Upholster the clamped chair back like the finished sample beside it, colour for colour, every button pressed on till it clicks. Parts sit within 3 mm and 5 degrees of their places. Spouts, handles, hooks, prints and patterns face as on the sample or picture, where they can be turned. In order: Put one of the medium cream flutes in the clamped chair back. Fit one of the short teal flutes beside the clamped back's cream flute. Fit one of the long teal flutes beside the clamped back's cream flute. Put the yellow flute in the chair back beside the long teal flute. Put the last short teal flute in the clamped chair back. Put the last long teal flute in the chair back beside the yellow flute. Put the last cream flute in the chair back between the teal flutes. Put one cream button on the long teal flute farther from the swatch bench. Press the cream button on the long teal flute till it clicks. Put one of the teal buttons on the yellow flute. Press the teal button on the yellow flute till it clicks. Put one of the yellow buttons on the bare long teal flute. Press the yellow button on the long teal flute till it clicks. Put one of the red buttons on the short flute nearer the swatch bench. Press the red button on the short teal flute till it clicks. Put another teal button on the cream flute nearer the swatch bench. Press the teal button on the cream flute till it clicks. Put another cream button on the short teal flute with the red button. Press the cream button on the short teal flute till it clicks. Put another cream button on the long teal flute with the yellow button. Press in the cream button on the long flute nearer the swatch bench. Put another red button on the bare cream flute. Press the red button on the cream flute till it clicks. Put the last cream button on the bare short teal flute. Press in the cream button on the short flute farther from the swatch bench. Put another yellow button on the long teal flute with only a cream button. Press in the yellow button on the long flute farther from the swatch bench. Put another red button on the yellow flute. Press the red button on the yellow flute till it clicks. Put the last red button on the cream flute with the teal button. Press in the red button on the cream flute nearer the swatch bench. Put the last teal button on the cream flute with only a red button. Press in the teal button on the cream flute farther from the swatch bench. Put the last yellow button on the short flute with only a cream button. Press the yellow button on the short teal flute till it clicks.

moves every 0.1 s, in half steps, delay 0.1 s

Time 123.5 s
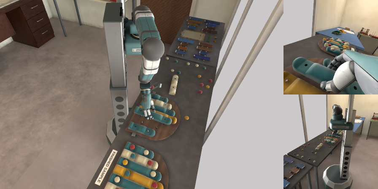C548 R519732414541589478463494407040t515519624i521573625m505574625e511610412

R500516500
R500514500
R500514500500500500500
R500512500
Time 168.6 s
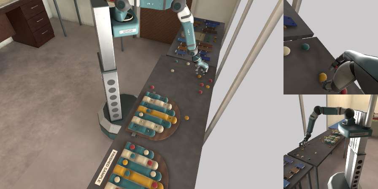C548 R622741526500600500599500483023t515521624i515573625m506543574e554609534

hold
hold
R500518500
R500534500t500505500i500495500
R500532500
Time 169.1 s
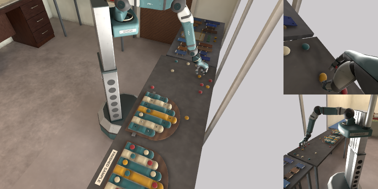C548 R622742526500600500599500483023t515521624i515573625m506543574e554611534

R500520500t500505500i500495500
R498512501t500505500i500495500
Rt500504500i500495500
R500504500t500505500i500495500
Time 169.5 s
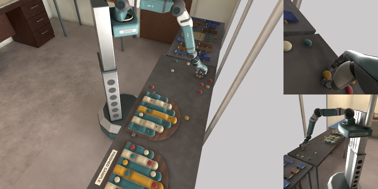C548 R622747526500600500599500483015t515526625i515568625m506543574e554615534

Rt500502499i500497499
Rt500503499m500500498
Rm500500497
R497502499t500504499i500497499
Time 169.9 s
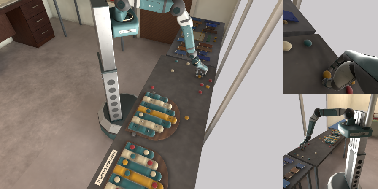C548 R622747526500600500599500483013t515527624i515566625m506544573e554616534

R497490499m500500498
R500474500
R500450500
R490434494
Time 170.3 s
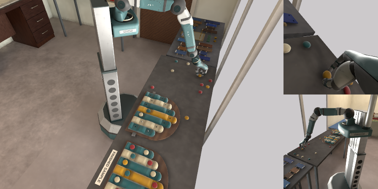C548 R622743526500600500599500483013t515527624i515566625m506544571e554613534

R462436469500506500500
R429450441500514500500
R409470425501518502500
R401484420501520502500
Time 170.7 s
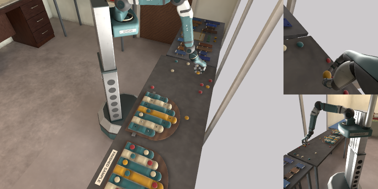C548 R611731518501600500597499476013t515527624i515566625m506544571e551598530

R398492418500522500500
R397494416500524500500
R398496415501524502500
R398498415499526503500
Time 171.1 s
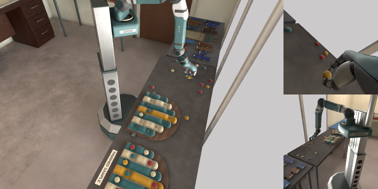C548 R589728501501600500592500460013t515527624i515566625m506544571e546590517

R397500416498528501500
R396500415498528501500
R396500415498530501500
R394502416500532500500
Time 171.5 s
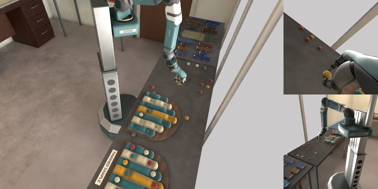C548 R567728483500600500581500442013t515527624i515566625m506544571e537588503

R393504418501532502500
R391504419499532503500
R391504422498532501500
R387508424498534501500
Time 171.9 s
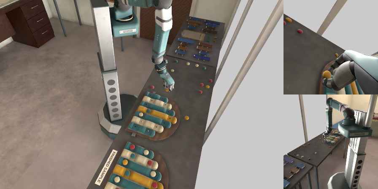C548 R545729466500600500565500424013t515527624i515566625m506544571e525588488

R387508424500534500500
R388508426500534500500
R393510430498532501500
R405514439499526503500
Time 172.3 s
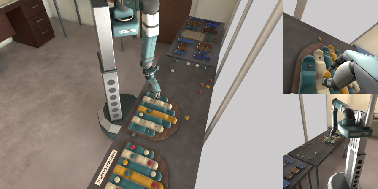C548 R522731451501600500544500410013t515527624i515566625m506544571e508589476

R434522457501518502500
R464526477500510500500
R485518490
hold
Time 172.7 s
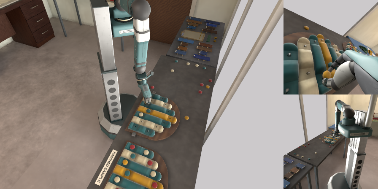C548 R510735444500600501533501405013t515527624i515566625m506544571e497594470

R497500499
hold
hold
R500506500
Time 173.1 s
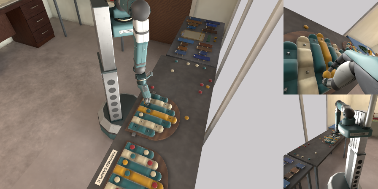C548 R510735443500600500533500405013t515527624i515566625m506544571e497595470

R500514500t499502500
R500518500t500501500i500499500
R500516500t500499500i500501500
Rt501497500i500504500
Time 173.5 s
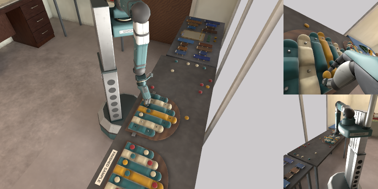C548 R510738443500600500533500405013t515527624i515567625m506544571e497597469

R498498501t501500500i500501500
R500490500t500498500i500502500
R501486502t500505500i500495500m500500504
R501488502t500505500i501490500
